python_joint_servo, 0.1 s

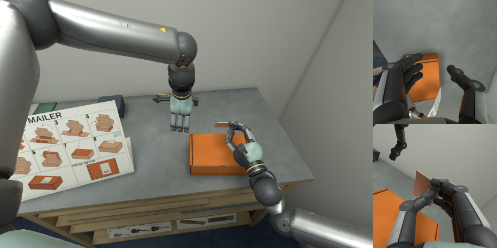R joints 44 43 -96 110 54 -16 93, 594 -44 202, 87 48 11, 32 -72 61, 0, tips 0 -5 143, 23 0 145, 0 6 147, -23 1 145. L joints 114 23 -122 94 -65 11 -15, 597 146 189, 15 4 -99, 99 8 15, 50, tips 0 35 145, 23 -33 147, 0 -33 147, -23 -33 146. Torso joints 810. Base. Camera 133 18 687, 66 16 -73, 24 -97 0
right.servo_j([0.762, 0.749, -1.682, 1.924, 0.940, -0.271, 1.623])
right.gripper.move(0.000)
right.move_thumb(0.000, -0.005, 0.143)
right.move_index(0.023, 0.000, 0.145)
right.move_middle(0.000, 0.006, 0.147)
right.move_ring(-0.023, 0.001, 0.145)
left.servo_j([1.983, 0.397, -2.132, 1.649, -1.136, 0.191, -0.263])
left.gripper.move(0.050)
left.move_thumb(0.000, 0.035, 0.145)
left.move_index(0.023, -0.033, 0.147)
left.move_middle(0.000, -0.033, 0.147)
left.move_ring(-0.023, -0.033, 0.146)
torso.move(0.810)
base.move(0.000, 0.000, 0.000)

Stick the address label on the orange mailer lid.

right.servo_j([0.717, 0.724, -1.705, 1.939, 1.041, -0.246, 1.596])
right.move_thumb(0.000, 0.015, 0.131)
right.move_index(0.023, -0.001, 0.145)
right.move_middle(0.000, -0.017, 0.132)
right.move_ring(-0.023, -0.004, 0.143)
left.servo_j([1.906, 0.270, -2.125, 1.463, -1.118, 0.177, -0.207])
left.move_index(0.023, -0.032, 0.147)
